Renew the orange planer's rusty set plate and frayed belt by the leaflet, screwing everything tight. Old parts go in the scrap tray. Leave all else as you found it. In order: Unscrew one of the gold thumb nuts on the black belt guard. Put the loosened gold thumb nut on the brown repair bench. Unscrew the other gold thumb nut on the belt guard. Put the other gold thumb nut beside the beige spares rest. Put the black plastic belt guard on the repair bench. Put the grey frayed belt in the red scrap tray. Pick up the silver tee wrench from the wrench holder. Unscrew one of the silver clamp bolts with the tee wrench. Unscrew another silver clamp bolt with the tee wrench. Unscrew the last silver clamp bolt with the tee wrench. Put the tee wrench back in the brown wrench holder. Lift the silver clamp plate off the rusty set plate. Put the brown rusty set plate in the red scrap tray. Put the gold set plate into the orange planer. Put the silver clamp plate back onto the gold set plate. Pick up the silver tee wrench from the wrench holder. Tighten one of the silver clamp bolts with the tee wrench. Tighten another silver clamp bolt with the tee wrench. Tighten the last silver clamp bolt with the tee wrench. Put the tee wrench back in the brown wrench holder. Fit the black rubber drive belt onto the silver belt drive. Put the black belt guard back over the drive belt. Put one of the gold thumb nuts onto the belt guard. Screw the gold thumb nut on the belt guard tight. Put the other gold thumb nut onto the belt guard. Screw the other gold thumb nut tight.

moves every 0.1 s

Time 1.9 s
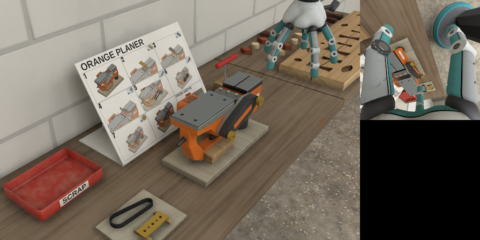C533 R574604488500600500458500409158t500410647i585472647m553573647r447573647l415472647e607480413

R501499499
R501498499501507501500
R501497499501518502500
R501496499502528503500
R501494500502535504500
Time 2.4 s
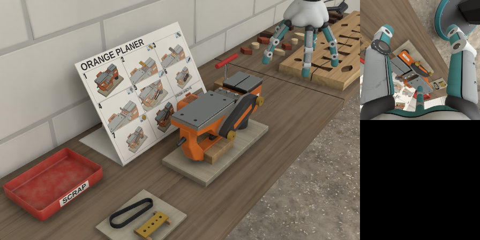C533 R574603488497600503433500426158t500410647i585472647m553573647r447573647l415472647e608480412

R501493499501543506500
R501493499501550507500
R501492499500553508500
R501492499499554510500
R502492499498554510500
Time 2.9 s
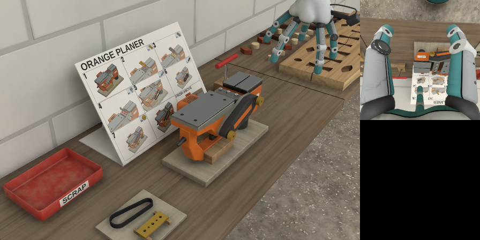C533 R574599488488599510401487511158t500410647i586472647m553573647r447573647l415472647e611477406

R502492499497554511500
R501492500496553512500
R501492500495553513500
R501493499494553514500
R501493499493552515500
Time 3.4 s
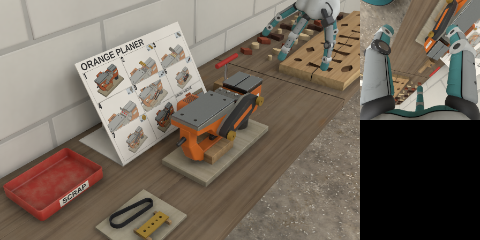C533 R574596488479596517451475584158t500410647i586472647m553573647r447573647l414472647e614476399

R501493499492552515500
R501492500491551516500
R501492499489551517500
R501492499488551518500
R501493499488550519500
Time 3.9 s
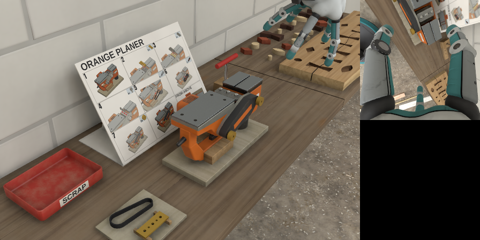C533 R574591488469592525555496583158t500410647i586472647m553573647r447573647l414472647e617475393

R501492500487549520500
R501492500486549520500
R501493500485548521500
R501493499484548522500
R501493499483547523500
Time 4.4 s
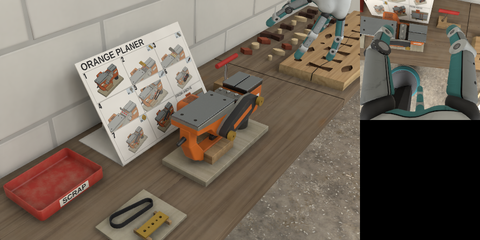C533 R574588488460586532591541504158t500410647i586472647m553573647r447573647l414472647e619474388

R501492500482546523500
R501492500481545524500
R500493499481545525500
R500493499480544525500
R501493499478543526500
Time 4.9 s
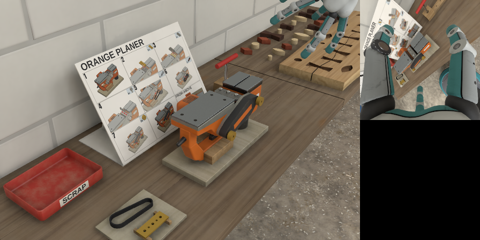C533 R574584488452579539535558426158t500410647i586472647m553573647r447573647l414472647e620474383

R501492500478542527500
R501493500479538526500
R501494500481533523500
R501495500483527519500
R500496500486522516500
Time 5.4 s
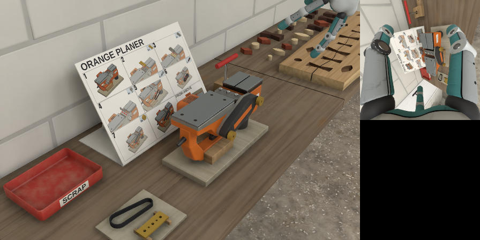C533 R574580488446572544462526411158t500410647i586472647m553573647r447573647l414472647e620474380

R500497500490515512500
hold
hold
hold
B499502499
B498507497
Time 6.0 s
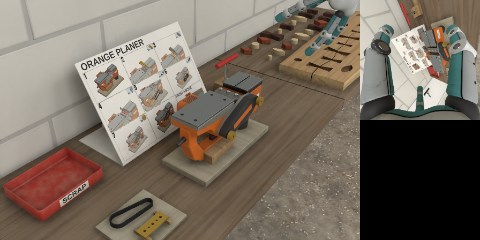C533 R574580488445571544453517414158t500410647i586472647m553573647r447573647l414472647e620474379

B497515494
B495523491
B493531488
B491537486
R500499499500501500500 B490542484
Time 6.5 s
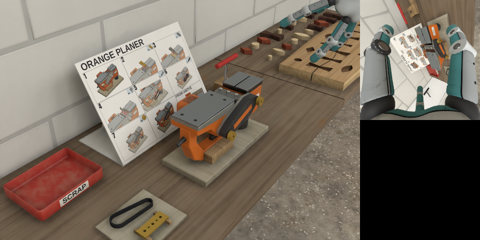C533 R575580479446571546450517415158t500410647i586472647m553573647r447573647l414472647e618474366

B489547482
B488551480
B487554478
B487556477
B487558477
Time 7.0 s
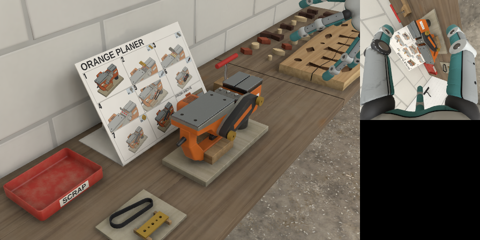C533 R577580453451571550443517420158t500410647i586472647m553573647r447573647l414472647e611474340

B487558478
B487556478
R500500500 B487554479
B488551480
B489546482
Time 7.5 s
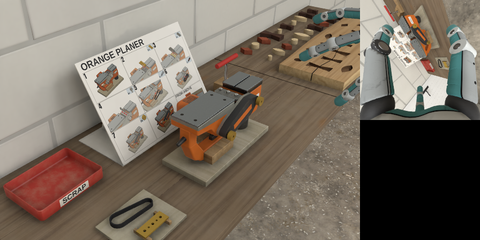C533 R576580427455571554436517425158t500410647i586472647m553573647r447573647l414472647e601474312

B490541484
B492535486
B493529488
B495522491
B496514494
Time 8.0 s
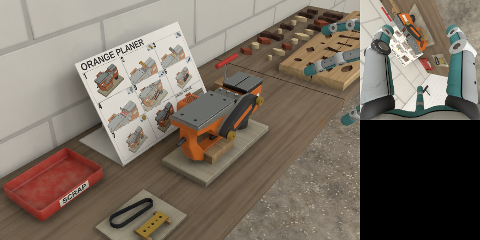C533 R575580412458571557433517428158t500410647i586472647m553573647r447573647l414472647e594474297

B498507498
hold
hold
hold
hold
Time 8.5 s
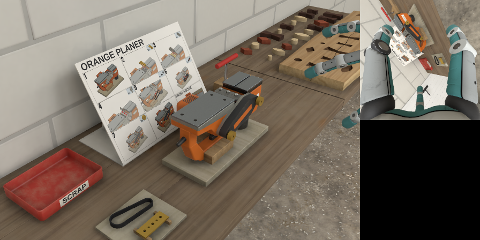C533 R575580411458571557432517428158t500410647i586472647m553573647r447573647l414472647e593474295

hold
R500501500
R500505500e500505500
R501510500e500511499
R501514500e500515499
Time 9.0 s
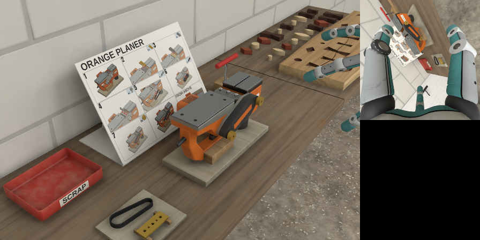C533 R575582411458571557433517428158t500410647i586472647m553573647r447573647l414472647e593477295

R500517500e500518500
R500521500e500520501
R500525500e500521503
R500525501e500521504
R500522500e500521501
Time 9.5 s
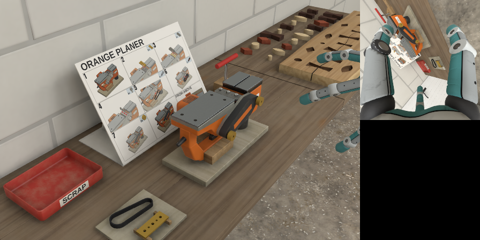C533 R575593411458571557433517428158t500410647i586472647m553573647r447573647l414472647e593487296

R501520500e500521499
R501522500e500521501
R500521500e500521500
R500520500e500521499
R500521500e500521500
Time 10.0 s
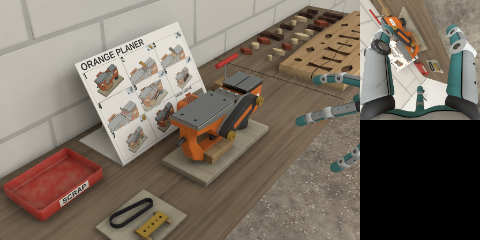C533 R575605411458571557433517428158t500410647i586472647m553573647r447573647l414472647e593498296

R501521500e500521500
R500520500e500521499
R500520500e500521500
R500520500e500521500
R501521500e500521501
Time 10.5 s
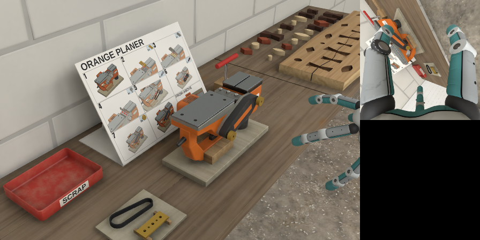C533 R575617411458571557433517428158t500410647i586472647m553573647r447573647l414472647e593509296

R501520500e500521500
R500520500e500521499
R500520500e500521499
R500521500e500521500
R500521500e500521501
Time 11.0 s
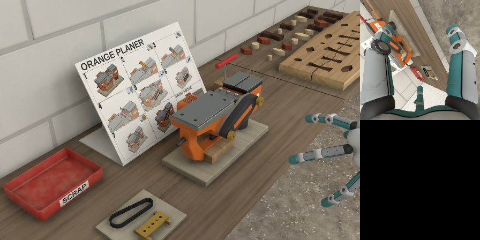C533 R575628411458571557433517428158t500410647i586472647m553573647r447573647l414472647e593521296

R500520500e500521499
R501520500e500521500
R501519500e500521500
R500520500e500520500
R500521500e500520500
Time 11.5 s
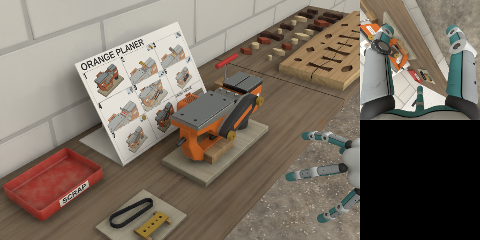C533 R575639411458571557433517428158t500410647i586472647m553573647r447573647l414472647e593532296

R500520500e500521500
R500520500e500521500
R500518500e500521499
R500515500e500521496
R501511500e500517496
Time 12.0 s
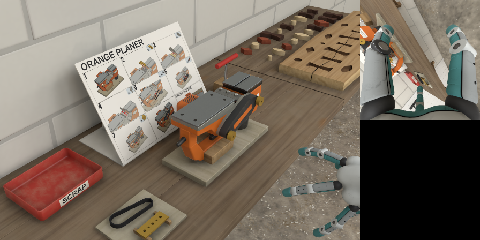C533 R575649411458571557432517428158t500410647i586472647m553573647r447573647l414472647e593543295

R501506500e500510498
R500502501
hold
hold
hold
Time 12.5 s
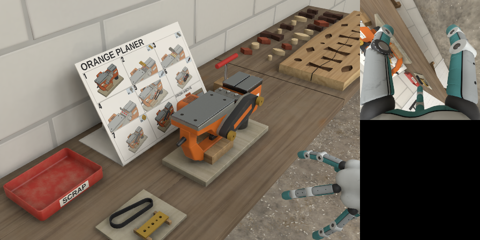C533 R575651411458571557433517428158t500410647i586472647m553573647r447573647l414472647e593545295

R500498508501501504500t500502500i498501500m499498500r501498500l502501500
R499496519501503510500t500506500i494502500m497495500r503495500l506502500
R498494533502505517500t500509500i492503500m495493500r505493500l508503500
R497491545502506523500t500510500i491503500m494492500r506492500l509503500
R498489552502506527500t500509500i490503500m494492500r506492500l510503500
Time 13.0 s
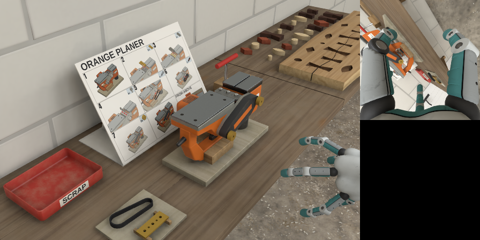C533 R573648424447559561426502433145t500420647i577475647m548565647r453565647l423475647e595546309

R498488554502506528500t500507500i490503500m494492500r506492500l510503500
R497488554501505529500t500505500i490503500m494491500r506491500l510503500
R496488554500503530500t500505500i490503500m493491500r506491500l510503500
R496488554500502530500t500506500i490503500m493491500r507491500l510503500
R496488554499501529500t500507500i490503500m493491500r507491500l510503500
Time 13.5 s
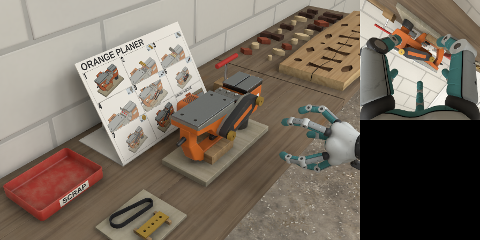C533 R571640454429525565431463439117t500430647i562480647m538552647r462552647l438480647e601555339

R494489552499499528500t500508500i489504500m494491500r507491500l511504500
R492490549499498525500t500509500i489504500m494491500r507491500l511504500
R489493535500498516500t500509500i489504500m493491500r507491500l511504500
R487496520501499507500t500509500i489503500m493491500r507491500l511503500
R491498507t500508500i489503500m493490500r507491500l511503500
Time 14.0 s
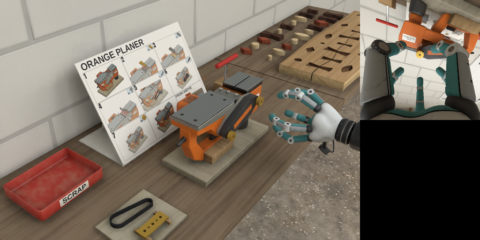C533 R566636475422501563449440438089t500442647i547485647m529540647r471540647l453485647e603569359

R496499501t500509500i489504500m493490500r507490500l511504500
Rt500510500i489504500m493490500r507490500l511504500
Rt500511500i489504500m493490500r507490500l511504500
Rt500511499i494502499m496495499r504495499l506502499
Rt500511499i494502499m496495499r504495499l506502499
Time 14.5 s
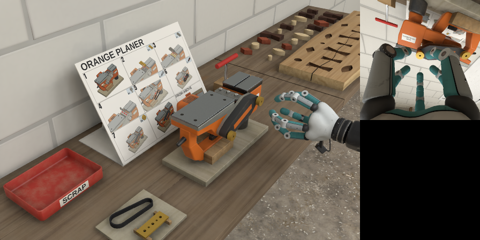C533 R565636476422500563449440438056t500457647i531490647m519526647r481526647l469490647e602570360

R500498498t500511500i495501500l505501500
R500497497t500511500i496501500r502497500l504501500
Rt500509497i486505494m491488494r509488494l514505494
Rt500501500i499500500m500499500r500499500l501500500
Rt500501501
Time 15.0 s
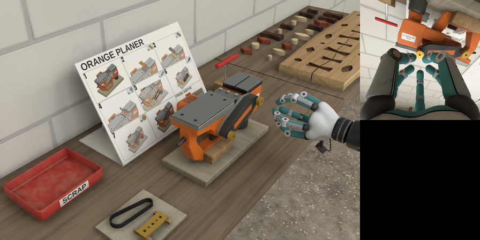C533 R565635476422500563449440438030t500473645i520494644m512517644r488517644l480494644e602569359

Rt500510496i489504495m494491495r506491495l511504495
Rt500501500i503499501m502503501r498503501l497499501
Rt500498501
Rm505507504r495507504
hold
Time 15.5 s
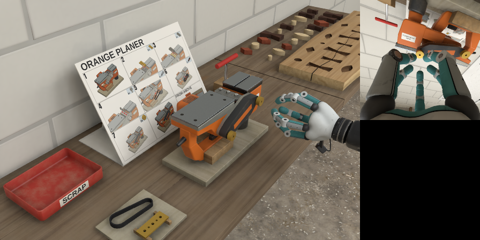C533 R565636476422500563449440438036t500474646i524492646m515521646r485521646l476492646e602569359

hold
R495499504
R489499509
R481500515501501500500
R477499517501501499500
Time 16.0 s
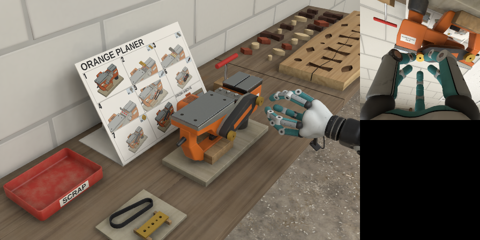C533 R560636480423500563449441438038t500473647i526492646m516522647r484522647l474492647e600571362

R480499514
R487498509
R495499504
R499498500501500500500
hold
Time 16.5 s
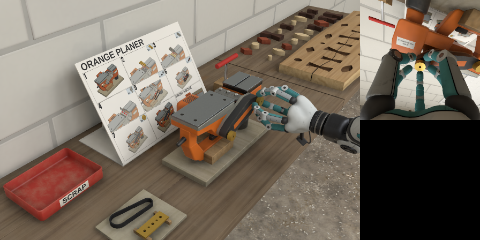C533 R554636485423500564448441438038t500473647i526492647m516522647r484522647l474492647e598574364

hold
R500499499501500499500t500502500i499501500m499498500r501498500l501501500
Rt500505500i496502500m497496500r503495500l505502500
R500499499502500499500i495502500m497496500
R500499499504500497500t500505500i495501500m496496500r504495500l505501500
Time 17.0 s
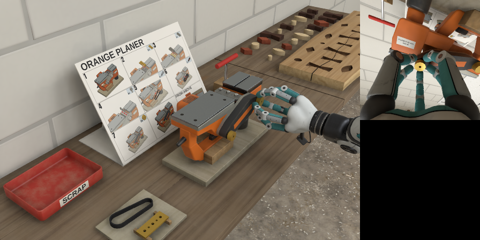C533 R554636485423500564448443436031t500477647i523493647m514519647r486518647l477493647e598574364

R500498498516500487500t500505500i495501500m496496500r504495500l505501500
R500498498529500476500t500505500i495501500m496495500r504495500l505501500
R500499498536500470500t500505500i495502500m497495500r501500499l505502500
R500499499539500468500t500500499i495502500m500499499l501501500
R500499499540500467500t500505497i494502496m496493495r506493495l507503496
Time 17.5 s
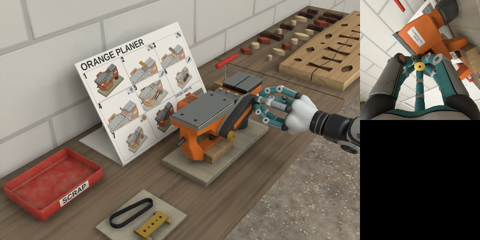C533 R554636485423500563437505423023t500481648i518494648m511516648r488516647l481494648e598574364

R500498499540501466500t500510494i488503492m492487491r510486492l514505492
R500498499541501466500t500514493i483505489m488483489r514481489l520507488
R500498498541500466500r513483489l519506489
R501498498541500466500r512484489l518506489
R501498498541500466500m488485489
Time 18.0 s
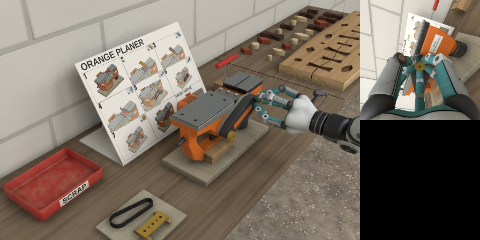C533 R554636485423500564467586460020t500481647i517494646m510514647r490514647l483494647e597573364

R501498498541500466500
R500498498540500467500
R500498498540500467500
R500499498541500466500
R500499498542500465500
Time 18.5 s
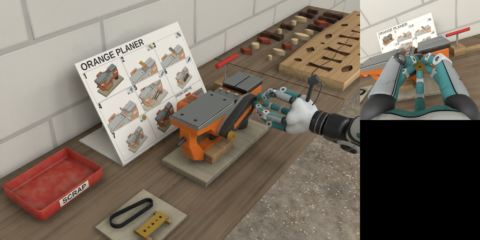C533 R554636485423500564527591532020t500482647i517494646m510514647r490514647l483494647e598573364

R500499498541500466500
R500499498541500466500
R500499498541500466500m487486489r511483489l518505489
R500499498541500466500
R500499498541500466500
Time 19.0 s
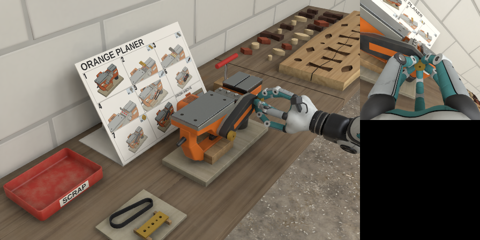C533 R554636485423500564563515576020t500482647i517495646m510515647r489514647l483494646e597573364

R500499498541500466500
R500499498540500466500
R501499498540500466500
R501499498540500466500
R501499498541500466500
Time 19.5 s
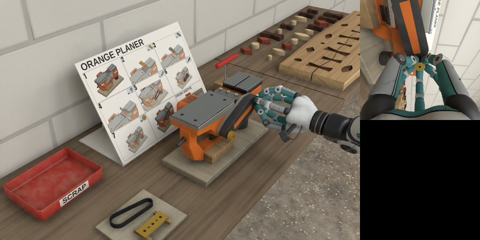C533 R554636485423500564543427552020t500482647i517495646m509515647r488514647l483493646e598573364

R500499498541500466500
R501499499541500466500i483503491m489485489r513485489l518507489
R501499499540500466500
R501499499538500468500
R501499499534500472500
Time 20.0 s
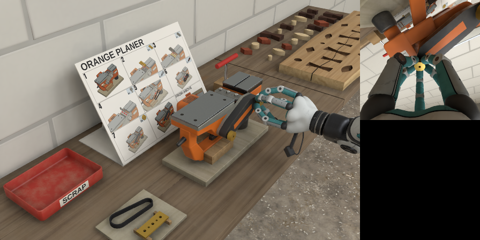C533 R554636484423500563487402484020t500482647i517494646m510515647r489514647l483494647e598573364

R501499499521500482500
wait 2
R501499499500500500500
hold
Rt500510495i487503493m491489492r509488492l514505492
R501499499499500501500t500503499i496501498m497496498r503496498l505502498
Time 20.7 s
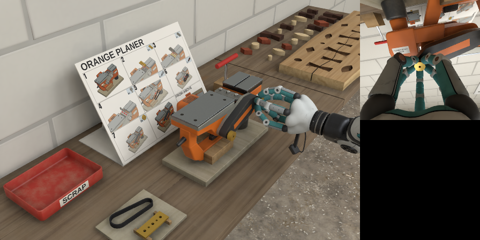C533 R554636484423500563472410466020t500482647i517494646m510515647r489514647l482494647e598573364

Rt500499500i501500500m500501500r500501500l499500500
R500499499498500502500
R500499499497500503500t500499500m500500499r499500500
R500499499492500507500i500499499m500500499r499500499l499499499
R500499499484500513500t500497499i502499499m501502499r498501499l498499499
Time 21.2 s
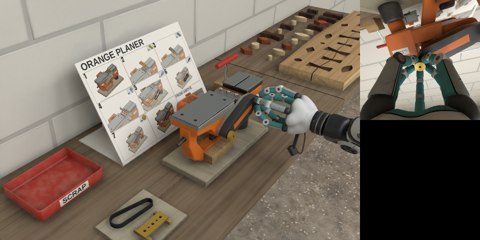C533 R554636485423500563480405475025t500480647i519494646m512517647r488517647l480494647e598574364

R500498499475500521500i504498499m502503499r498502499l496498499
R500498498467500527500i503499500r498502500l497499500
R500498498463500531500t500499500m501502500r498502500
R500498499461500533500r499502500l500500501
R500499499460500533500m500500501r500501500
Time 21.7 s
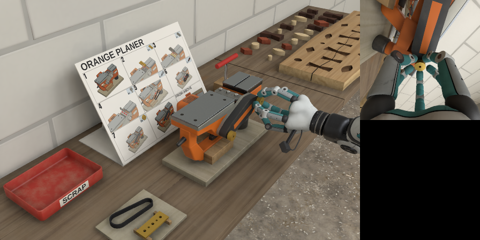C533 R554636485423500564531413538031t500477646i522492646m513520646r486519647l477493647e598573364

R500499499460500533500
R501498498461500533500
R501498498461500534500
R500499499460500534500
R500499499460500533500
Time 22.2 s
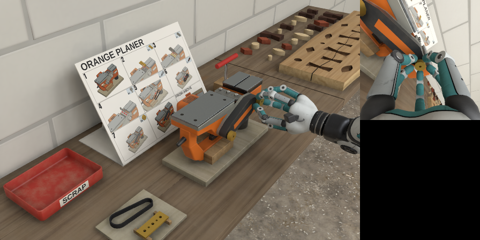C533 R554636485423500564563490577031t500477646i522492646m513519647r486520647l478493647e598573364

R500498499460500533500
R500498498460500534500
R500499498461500534500
R500499499461500533500
R500499499460500533500
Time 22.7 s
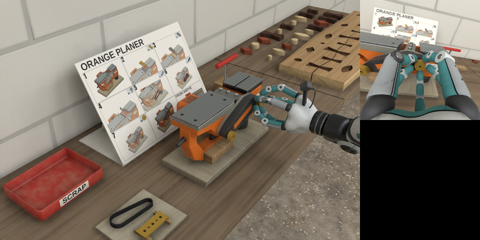C533 R554636485423500564542576550031t500477646i522492646m513519647r486520647l478493647e598574364

R500498499460500533500
R501498498460500534500
R501498498460500534500
R500499498460500533500
R500499499461500533500
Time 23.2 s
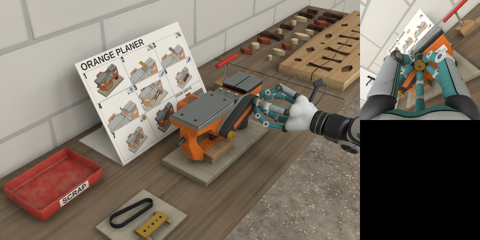C533 R554636484423500564490599487031t500477646i522492646m513519647r486520647l478493647e598573364

R500498499461500533500
R500498499460500533500
R500498499460500534500
R500499498460500534500
R500499498460500533500
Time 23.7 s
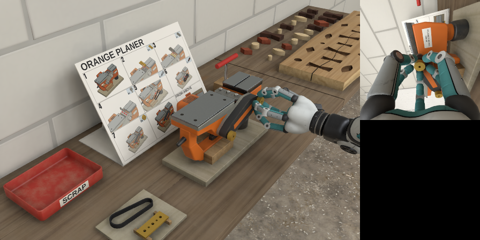C533 R554636485423500564440534428031t500477646i522492646m513519647r486520647l478493647e598574364

R501498499460500533500
R501498499460500533500
R500499498461500533500
R500499498463500531500
R500499499474500522500
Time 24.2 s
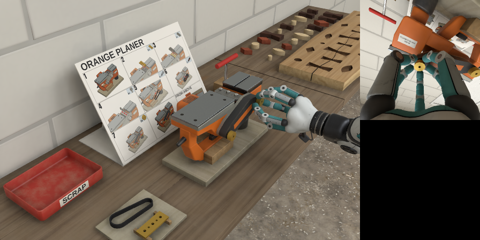C533 R554636484423500564446447435031t500477646i522492646m513519647r486520647l478493647e598573364

hold
R500498499498500502500
R500498498
Rm499498500r501499500l501500500
R500499498501500499500t500503501i497501501m497495500r503496500l505501500
Rt500504501i497502501r503495500l505502500
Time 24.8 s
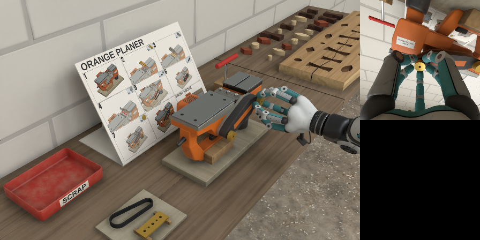C533 R554636484423500564448442437029t500478646i522492646m513518647r487519647l479493647e598573364

R500498499502500499500t500504500i496502500m496495499r504495499l506502499
R500498499503500498500t500506499i494502499m498497499r504495499l501501499
R500499499512500490500t500501499m499499499r501499499
R501499499525500479500t500502499i497501499m497496498r502497498l504502498
R500498499534500471500t500507496i491503495m493490494r507491494l512504494
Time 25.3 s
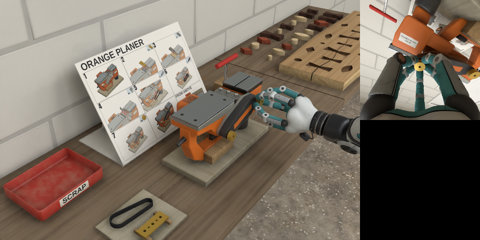C533 R554636485423500564441464428023t500481647i518495647m511516647r488516647l481494647e598573364

R500498499538500468500t500512494i485504491m489484490r512485490l518506491
R500498498540500467500t500513493i483505489m488483488r513484488l519507489
R501499498540500467500r512485489
R501499498541500467500t500513493
R501498498541500466500i484505490m488485489
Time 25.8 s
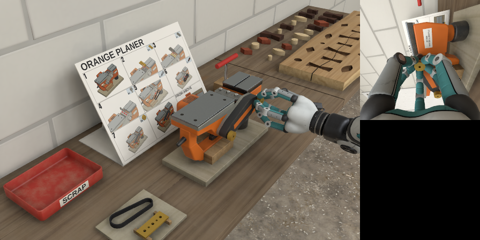C533 R554636485423500564447554435020t500482646i517495646m511514647r489514646l483494646e598574364

R501498498541500465500l518506489
R501498498541500466500
R501499498541500466500
R501499498541500467500
R500499498540500467500
